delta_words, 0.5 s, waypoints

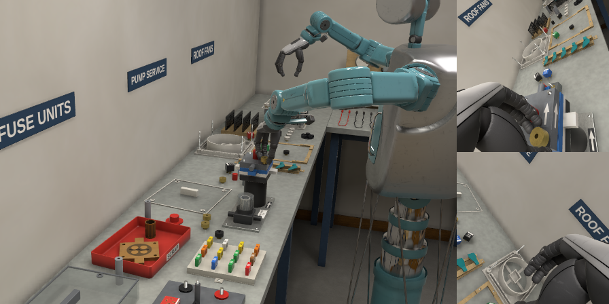R 249 354 2038, 0 100 0, -100 0 0, 36, tips 14 21 124, 24 72 125, 6 73 125. L 132 518 1511, -4 100 1, 38 3 -93, 30, tips 15 -24 124, 23 -69 125, 6 -68 125. Base. Camera 699, 1 32 95, 100 -4 0

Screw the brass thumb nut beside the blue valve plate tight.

R near 1 tipaway 0 close 1t500500500i500499500m500500500 L left 2 away 1 tipaway 2 ccw 45 tipright 1 open 1t501499500i500500500m500499500 B500500500
